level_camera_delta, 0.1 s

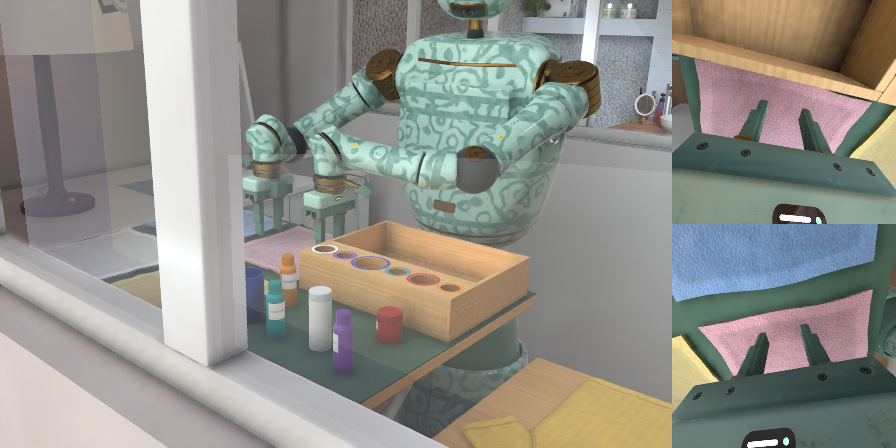R -149 477 1509, 0 100 0, 67 0 74, 45. L -10 477 1385, 0 100 1, -67 1 -74, 45. Base. Camera 517, 0 30 95, 100 -1 0

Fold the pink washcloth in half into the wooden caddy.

R500503500 L501503500 B500500500
